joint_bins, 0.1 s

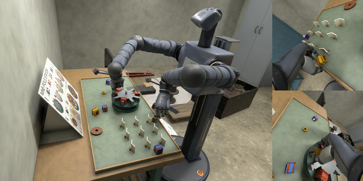R joints 101 0 -114 59 -76 112 -16, 560 -76 99, -2 0 -100, -35 -93 1, 16, tips 15 25 124, 15 66 125, 7 45 62, -10 42 56, -22 42 51. L joints 106 23 -119 134 76 -100 166, 373 144 47, 0 0 -100, -57 -82 0, 26, tips 15 -18 124, 15 -75 125, 7 -43 74, -10 -40 66, -21 -39 60. Torso joints 625. Base. Camera 795 808 628, -34 -81 -48, -93 34 9

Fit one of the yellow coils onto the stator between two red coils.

128 128 128 128 128 128 128 1 128 128 128 128 128 128 128 128 128 128 128 128 128 128 128 128 128 128 128 128 128 128 70 128 128 128 128 128 128 128 128 128 128 128 128 128 128 128 128 128 128 128
